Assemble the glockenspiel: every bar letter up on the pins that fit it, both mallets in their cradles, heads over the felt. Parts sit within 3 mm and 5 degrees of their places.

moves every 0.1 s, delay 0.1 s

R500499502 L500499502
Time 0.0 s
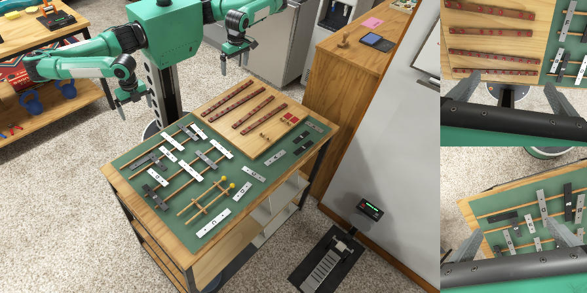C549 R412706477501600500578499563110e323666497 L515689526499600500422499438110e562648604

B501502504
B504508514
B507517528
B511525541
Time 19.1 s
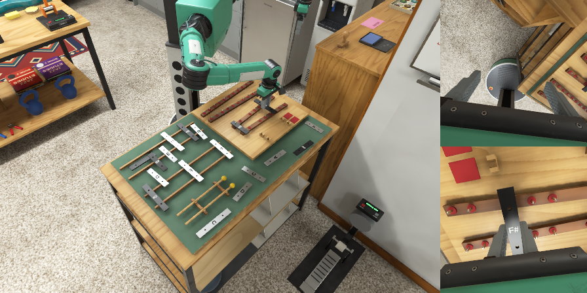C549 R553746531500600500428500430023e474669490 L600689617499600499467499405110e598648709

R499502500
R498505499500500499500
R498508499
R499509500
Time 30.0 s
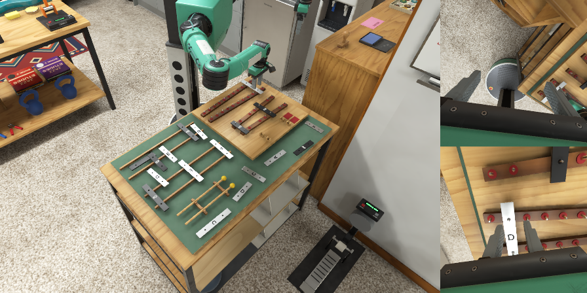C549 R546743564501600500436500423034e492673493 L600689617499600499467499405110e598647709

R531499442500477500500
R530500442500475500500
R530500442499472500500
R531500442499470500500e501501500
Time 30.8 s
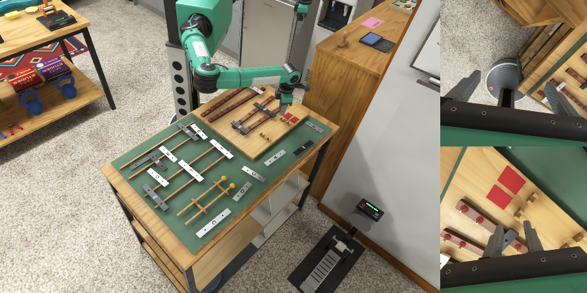C549 R573742515500600501510501401034e484674491 L600689617499600499467499405110e598648709

R532501443499472500500
R531502444499474500500
R530505446499477500500
R529507448499480499500
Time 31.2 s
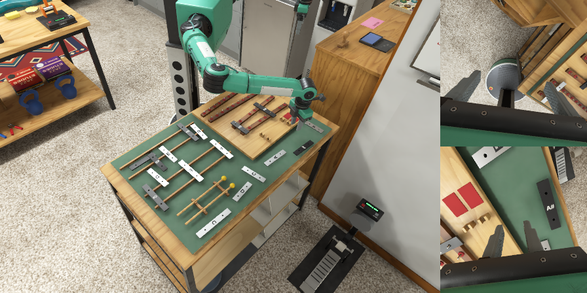C549 R586743490499600501548501412034e493676493 L600689617499600499467499405110e598648709

R522509459499485499500
R515508472499489500500
R508504487499494500500
hold
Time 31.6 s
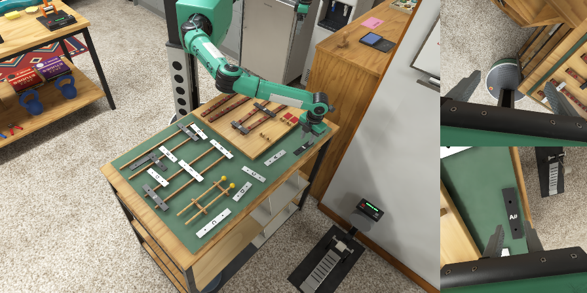C549 R594746474500600501564501423034e505680498 L601689617499600499467499405110e598648709

hold
hold
R500499501
hold
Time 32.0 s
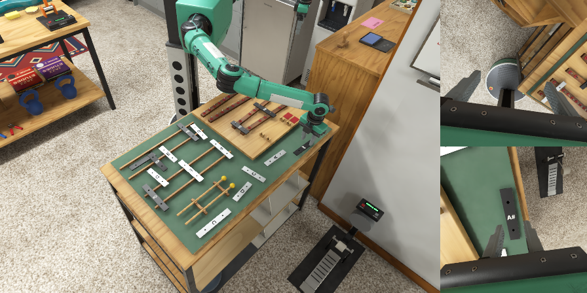C549 R595747473500600500565500424034e507680499 L600689617499600499467499405110e598648709

R499502502
R498508504
R497514504500501499500e503504501
R498520504
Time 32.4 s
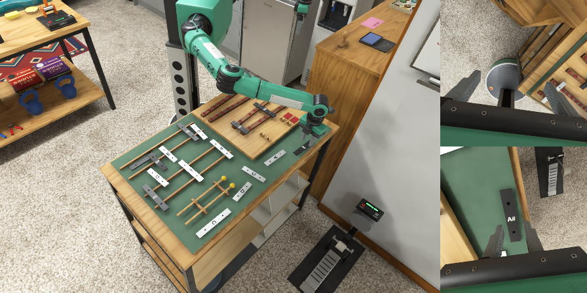C549 R595749474500600500565500424034e507681499 L600689617499600499467499405110e598648709

R498521504
R498519504
R499512502
R499507501
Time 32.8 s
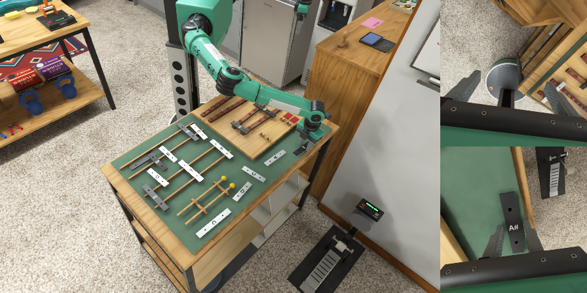C549 R595758475500600500565500424034e507683499 L600689617499600499467499405110e598647709

R499503501
hold
hold
hold
R499499502500501500481
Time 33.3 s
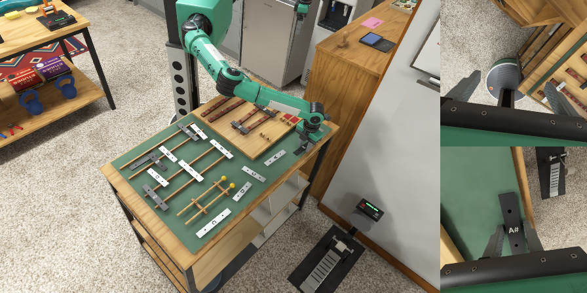C549 R595760474501600500565500424034e507685499 L600689617499600499467499405110e598647709

hold
hold
hold
R499495501
R499487501
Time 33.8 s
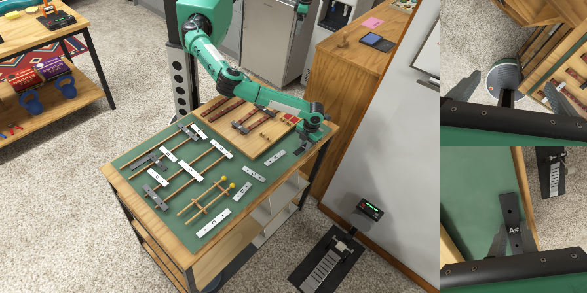C549 R595759475501600500564500423023e507685499 L600689617499600499467499405110e598647709

R497474503499502500490
R492462507499505500500
R484461514500511500500
R473470521500519500500
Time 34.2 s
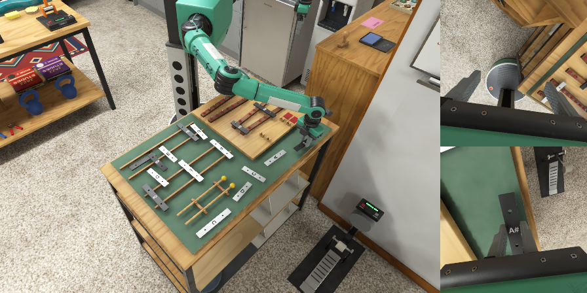C549 R593751476501600499562499421023e503680497 L601689617499600499467499405110e598647709

R466483526500524500500
R463492529501528500500
R462497531501532500500e467495492
R462499531500535501500e467496494
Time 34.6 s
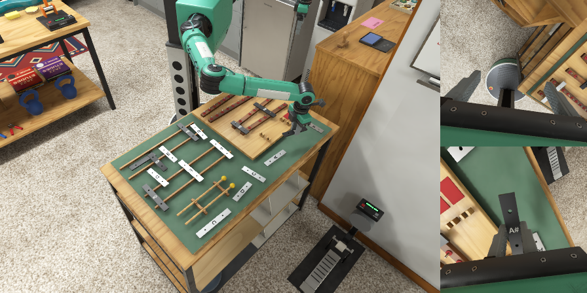C549 R580742486501600499533499405023e488676492 L600689617499600499467499405110e598647709

R461498531500537501500
R461499531501538500500
R461500531501536500500
R461501531500534500500
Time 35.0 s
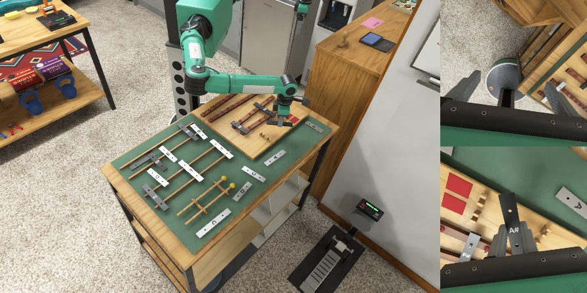C549 R564742498501600499481499402023e473676489 L600689617499600499467499405110e598648709

R462502531500531500500
R462504531501527500500e472503500
R466505527501522501500
R473505522500515501500
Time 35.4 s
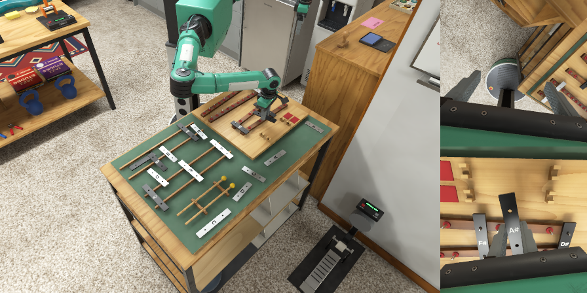C549 R548744511501600499440500420023e459678489 L600689617499600499467499405110e598648709

R482505515500509501500
R492501507
hold
hold
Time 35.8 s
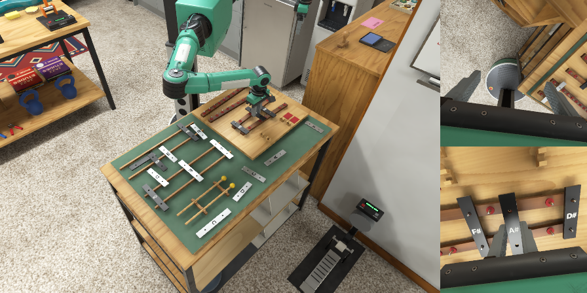C549 R540746517500600499428500431023e453679489 L600689617499600499467499405110e598648709

hold
R499501502500500499500
R499503503
R499505503500500499500
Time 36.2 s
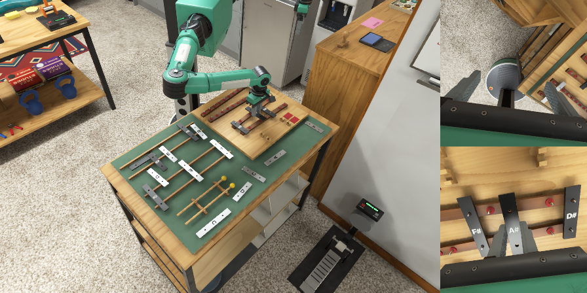C549 R541746517500600500428500431023e453679489 L600689617499600499467499405110e598648709

R499506503
R499508502499500499500
R499508501
R499507501
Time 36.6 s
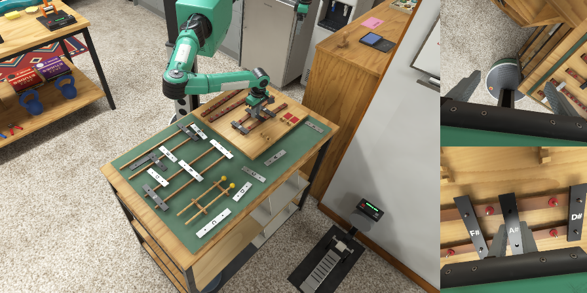C549 R540749518501600499428501431023e453680489 L600689617499600499467499405110e598648709

R500504501
R500502501
hold
hold
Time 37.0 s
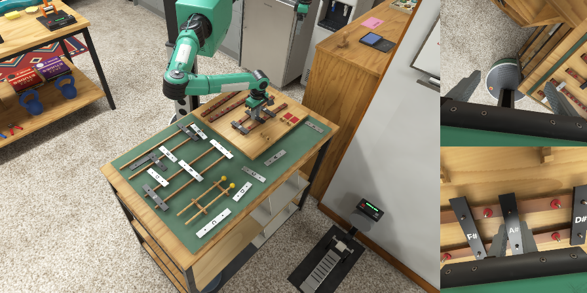C549 R540751518501600499428501431023e453680489 L600689617499600499467499405110e598648709

R500500501500500500511
hold
hold
hold
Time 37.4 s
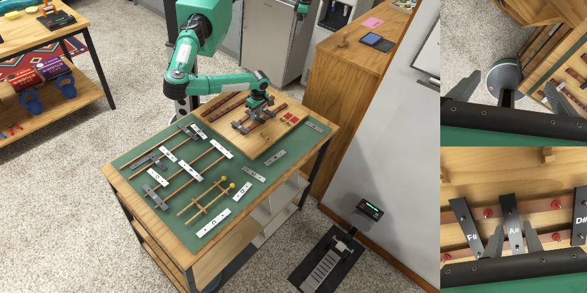C549 R541752518501600500428501430034e454680489 L600689617499600499467499405110e598648709

R499493501
R499485501
R488478499
R469477494
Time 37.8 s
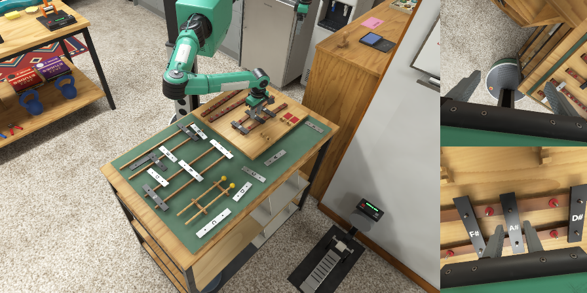C549 R540748518501600499428501430034e453680489 L600689617499600499467499405110e598648709

R451482489
R441490486
R437496486
R436499486500501501500e434521531
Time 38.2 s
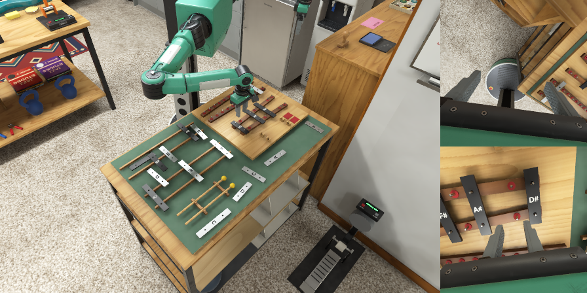C549 R519742513502600500428501430034e431684494 L600689617499600499467499405110e598648709

R436499486e438520536
R436499486e440519542
R434500485500500502500e443516546
R435500485e450514549
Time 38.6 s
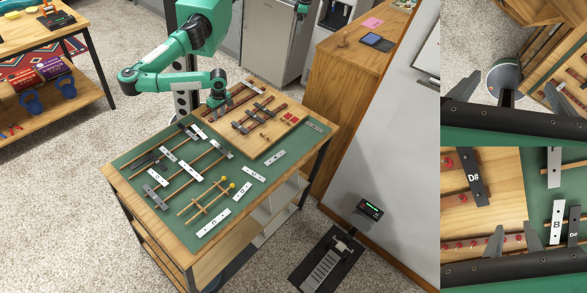C549 R493742506502600500428501431034e403692510 L600689617499600499467499405110e598648709

R437503485e455510550
R438505486500501501500e461506550
R446507488e470502543
R460507492e481502531
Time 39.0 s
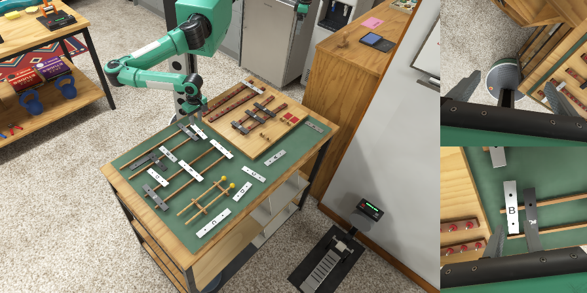C549 R467744500501600500427501432034e382697532 L600689617499600499467499405110e598648709

R476505495e491501517
R490502499e496500507
hold
hold
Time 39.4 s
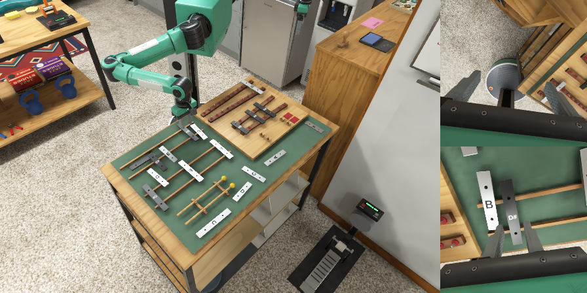C549 R458747498501600500427501432034e377698541 L600689617499600499468499405110e598648709

hold
R501506500
R502514500
R502521500499500500500e502504498
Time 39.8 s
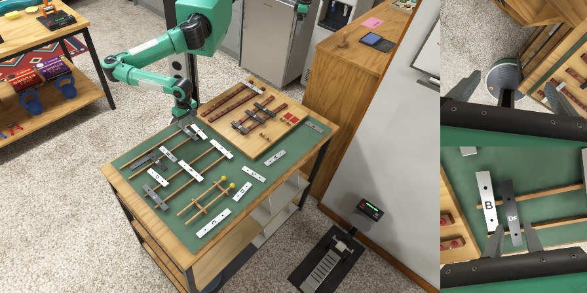C549 R459749498500600500427500432034e377698541 L600689617499600499467499405110e598648709

R501523501e502506499
R500518501e500504500
R499511501e501501499
R499504501e501501499
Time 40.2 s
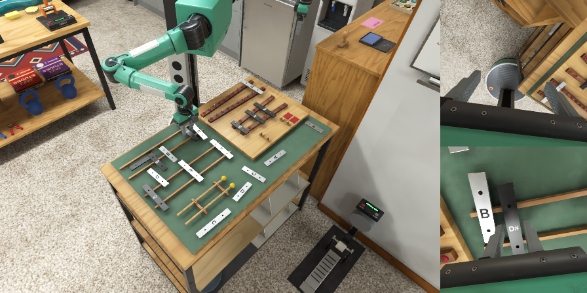C549 R459757498500600499427500432034e377699541 L600689617499600499467499405110e598648709

hold
hold
hold
R500499502500500500481
hold
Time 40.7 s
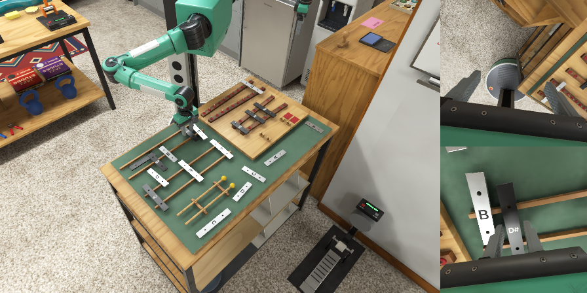C549 R459758498500600499427500432034e377699541 L600689617499600499467499405110e598648709

R499499501
hold
R499495501
R500486501
R506474503e502497494
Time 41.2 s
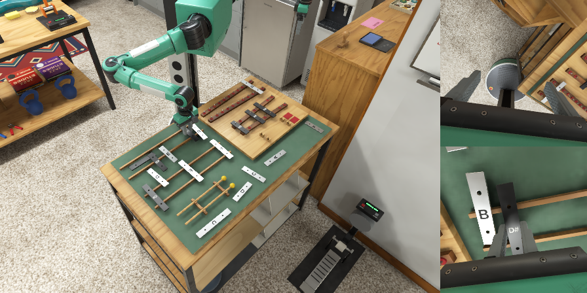C549 R459757498500600499427500432023e377699541 L600689617499600499467499405110e598648709

R515462508e507496486
R530464513e516498473
R545478520
R555490524
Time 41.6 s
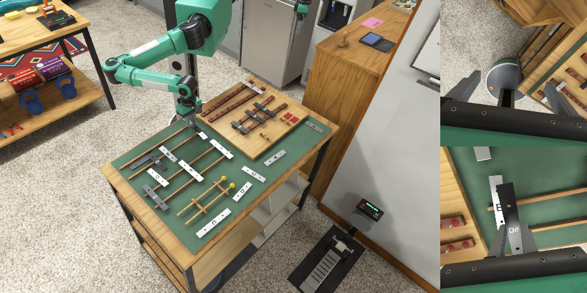C549 R463746500500600499427500432023e380698535 L600689617499600499467499405110e598648709

R558497525e541491449
R558499526500499499500e548491450
R557499526e554487452
R558499527e561482453
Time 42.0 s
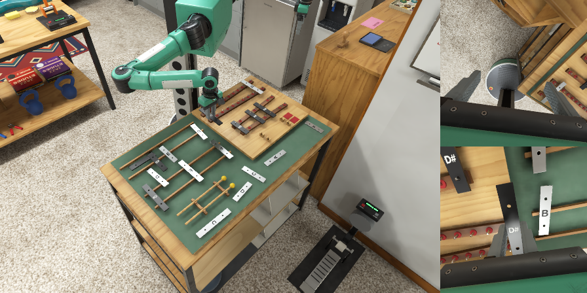C549 R489742510500600499427499431023e397694514 L601689617499600499467499405110e598648709

R558500527e568482458
R558500526501500499500
R558499525
R558500526
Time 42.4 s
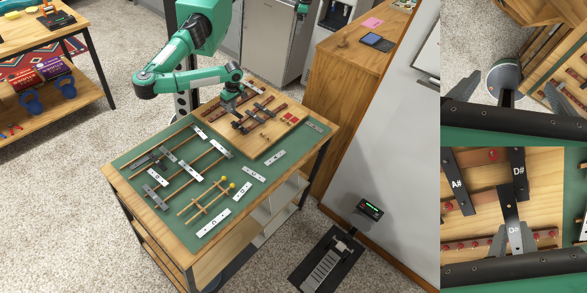C549 R514742521500600499428499431023e425686496 L601689617499600499467499405110e598647709

R557499527
R558499526500499499500
R559501526
R558503526
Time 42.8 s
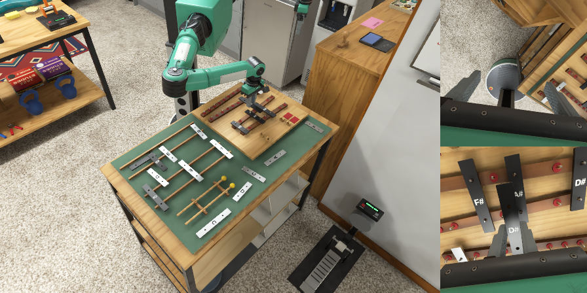C549 R538742531499600499428499431023e457677489 L600689617499600499467499405110e598647709

R555505525
R546506521
R535506516
R521504509
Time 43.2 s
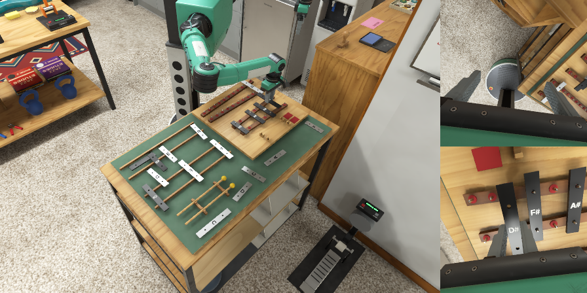C549 R561745541499600499428499430023e485674491 L601689617499600499467499405110e598647709

R509501504
hold
hold
hold
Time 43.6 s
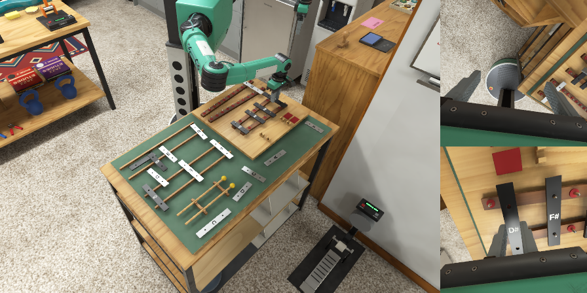C549 R566746543500600499428500431023e491674493 L600689617499600499467499405110e598647709

R499500500500500499500
R499502499
R498504499
R498506500
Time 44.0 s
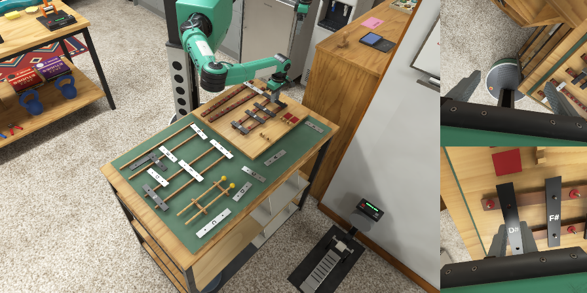C549 R566747543501600500428500431023e490674493 L600689617499600499467499405110e598647709

R499507500500500499500
R500508501
R499506501
R499504501
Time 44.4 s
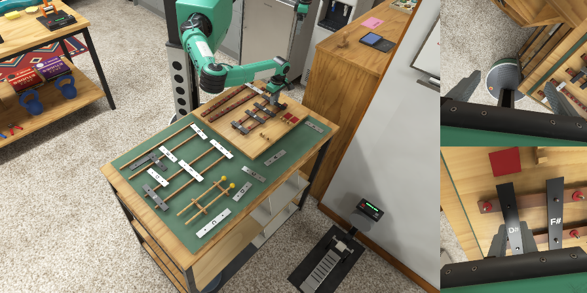C549 R566750542502600500428501431023e490676493 L600689617499600499467499405110e598647709

hold
hold
R499500501500500500511
hold
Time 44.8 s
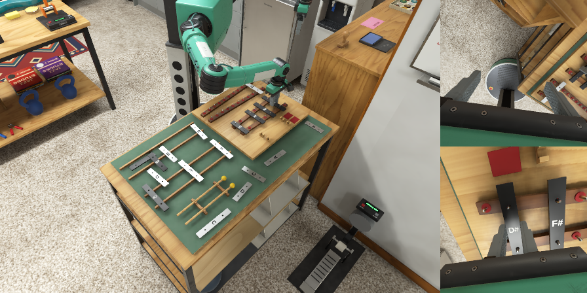C549 R566751542502600500428501431023e490676493 L600689617499600499467499405110e598647709

hold
hold
R500497501
R500489501
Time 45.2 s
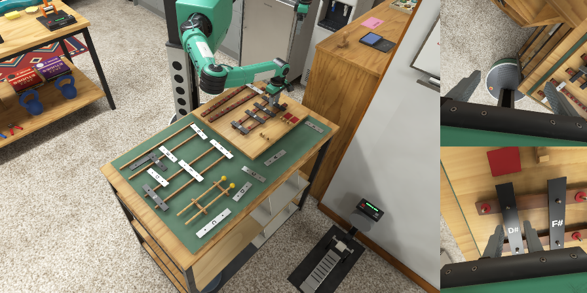C549 R566751542502600500428501431034e490676493 L600689617499600499467499405110e598647709

R497481499
R482477489
R466478478
R453486470
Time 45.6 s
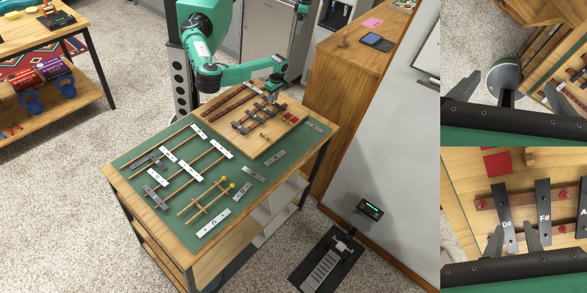C549 R561744539502600500428501431034e485675491 L601689617499600499467499405110e598647709

R447494466
R445498465500501501500
R446499466
R446499465499500501500
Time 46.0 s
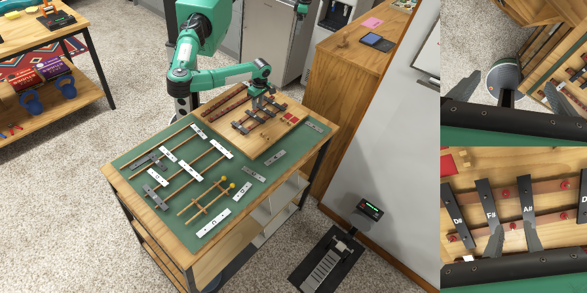C549 R540742525502600500428502431034e458678489 L600689617499600499467499405110e598647709

R445498465
R445498465e436518521
R445499466e440522525
R446499465500501501500e445520527
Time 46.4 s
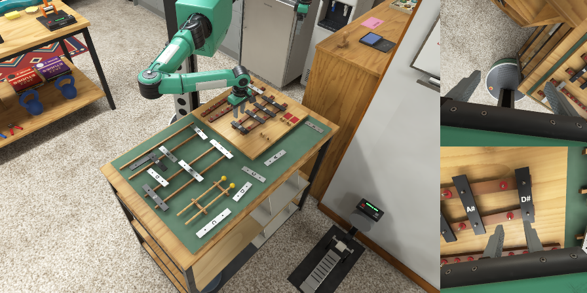C549 R517742510502600500428501431034e428685495 L600689617499600499467499405110e598648709

R445498465e450516530
R445499466e455514531
R446498466499500501500e460512531
R445499465e466510530
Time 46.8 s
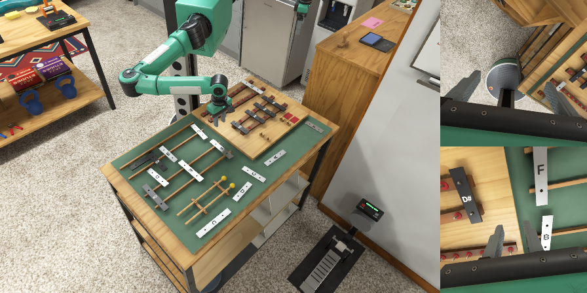C549 R494742495502600500427501431034e405693508 L600689617499600499467499405110e598648709

R446499466e472509528
R446499465500500501500e475507526
R446498465e479503523
R446498466e484501519
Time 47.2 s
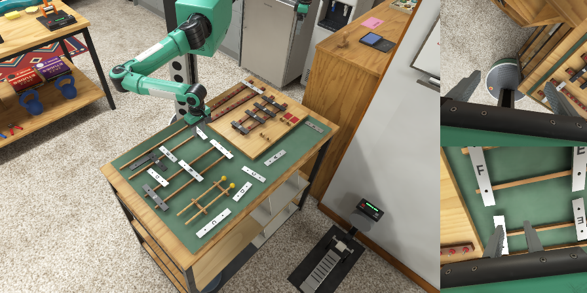C549 R474742482501600500427501431034e391697521 L600689617499600499467499405110e598648709

R446498466e487500516
R446499466e490499513
R446501466e493498509
R448504467499501501500e496498505
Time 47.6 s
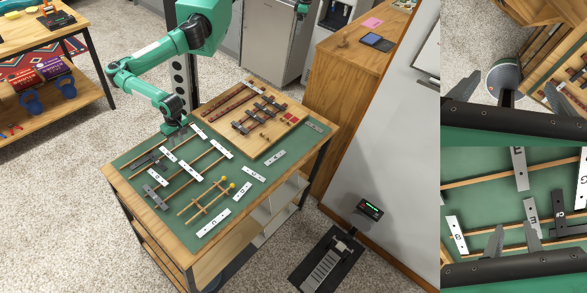C549 R448742465501600501427501431034e384698530 L600689617499600499467499405110e598648709

R452506469e499499501
R462507475499500501500e500499500
R473506483e501498498
R487503492e502500497
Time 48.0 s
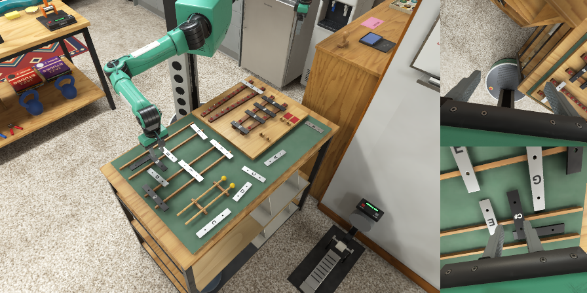C549 R430746453500600501427501432034e382697532 L600689617499600499467499405110e598648709

R496500498
hold
hold
hold
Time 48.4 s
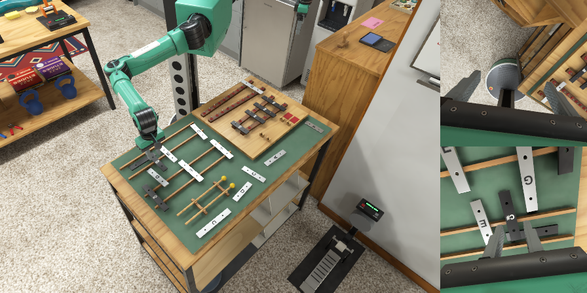C549 R428746451500600500427500432034e382697532 L600689617499600499467499405110e598648709

hold
R503505501504498503500
R505511500507496506500
R506517500508496507500
R504519501506497506500
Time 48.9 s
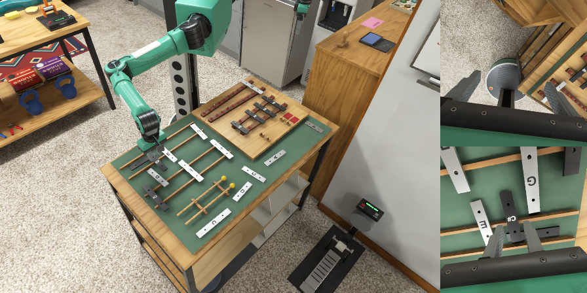C549 R429749451496600505429501429034e385696528 L600689617499600499467499405110e598648709

R502518501504498504500
R500515501502498502500e507503492
R500510501500499501500
R500505501
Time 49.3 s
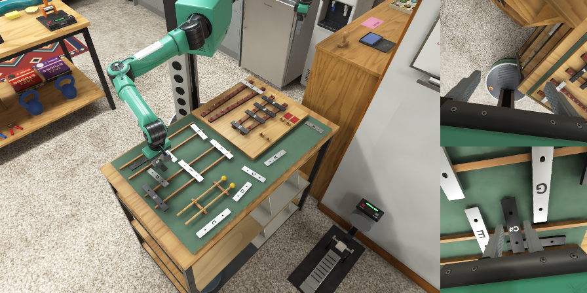C549 R430757451489599512432501427034e389694523 L600689617499600499467499405110e598648709

hold
hold
hold
R499499501500500500481
hold
